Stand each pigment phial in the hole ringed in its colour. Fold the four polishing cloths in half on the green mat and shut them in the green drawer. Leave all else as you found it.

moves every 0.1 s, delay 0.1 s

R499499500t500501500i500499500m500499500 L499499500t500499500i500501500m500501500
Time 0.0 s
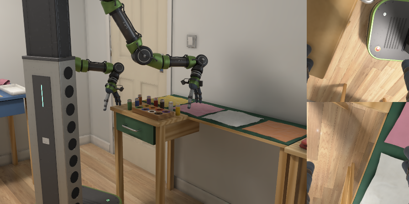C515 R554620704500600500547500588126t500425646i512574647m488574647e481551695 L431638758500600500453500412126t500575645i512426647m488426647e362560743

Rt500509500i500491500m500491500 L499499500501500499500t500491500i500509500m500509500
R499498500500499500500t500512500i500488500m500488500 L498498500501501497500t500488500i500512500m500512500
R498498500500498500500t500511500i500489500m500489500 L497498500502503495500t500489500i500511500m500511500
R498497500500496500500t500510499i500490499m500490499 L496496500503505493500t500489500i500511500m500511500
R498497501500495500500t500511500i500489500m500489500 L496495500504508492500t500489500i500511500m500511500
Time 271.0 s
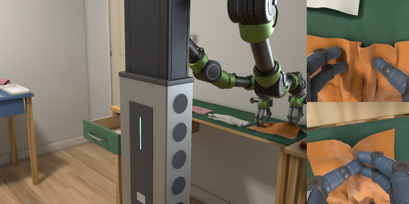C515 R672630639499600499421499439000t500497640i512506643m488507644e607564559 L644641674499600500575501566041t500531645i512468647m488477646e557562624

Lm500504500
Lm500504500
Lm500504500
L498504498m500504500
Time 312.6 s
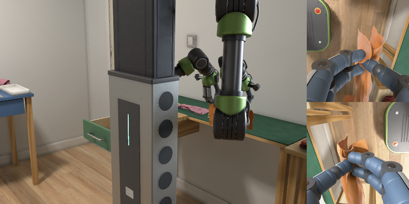C515 R591598590513599511422517439000t500484642i512495643m488497643e556585497 L564598624514598511574482565000t500515643i512502644m488504644e467585602

B493551499
B493556499
B493560498
B492564498
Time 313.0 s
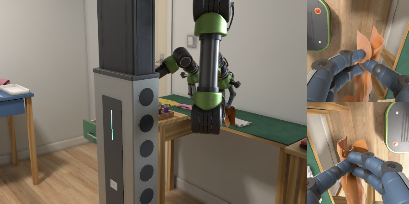C515 R575598605513599511422517440000t500484642i512495643m488497643e540585512 L548598639514598511574482565000t500515643i512502644m488504644e452585617

B491567499
B491570499
B491572498
B491573498
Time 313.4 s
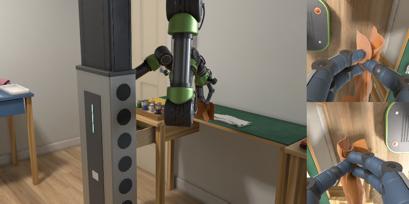C515 R554598625513599511422517440000t500484642i512495643m488497643e519585531 L527598659514598511575482564000t500515643i512502644m488504644e432585636

B491574498
B490575499
B490576499
B490575498
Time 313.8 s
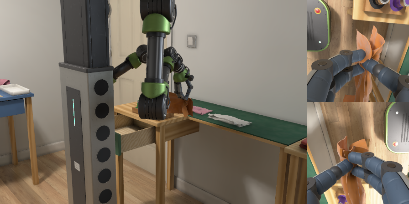C515 R531598646513599511422517440000t500484642i512495643m488497643e496585552 L504598680514598511575483564000t500515643i512502644m488504644e409585658

B491573498
B491572498
B491570499
B492567498
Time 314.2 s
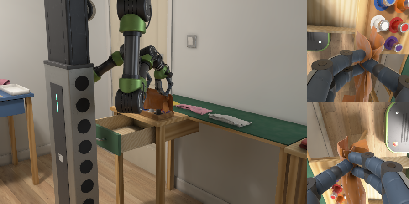C515 R509598667513599511421517441000t500484642i512495643m488497643e473585573 L482598702514598511575482564000t500515643i512502644m488504644e387585680

B492564499
B492561499
B493556499
B494551498
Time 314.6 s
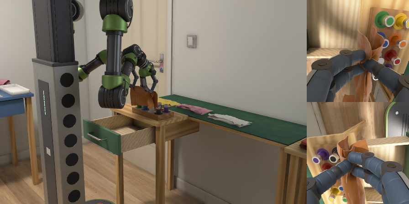C515 R489598686513599510421517441000t500484642i512495643m488497643e453585592 L463598720514598511575482563000t500515643i512502644m488504644e367585699

B494547499
B494542499
B495536499
B496530499
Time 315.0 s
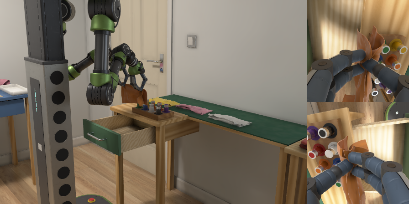C515 R476598699514599510421517441000t500484642i512495643m488497643e438585606 L449598733514598511576482563000t500515643i512502644m488504644e353585713

B497525500
B498518500
B499512500
hold
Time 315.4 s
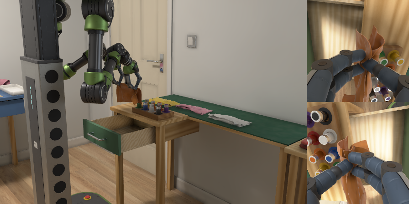C515 R469598705514599510421517441000t500484642i512495643m488497643e430585614 L442598740514598510576482563000t500515643i512502644m488504644e345585721

hold
hold
hold
hold
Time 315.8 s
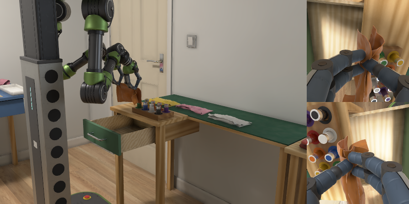C515 R469598705513599511421517441000t500484642i512495643m488497643e430585615 L442598740514598511576482563000t500515643i512502644m488504644e344585722

hold
hold
hold
hold
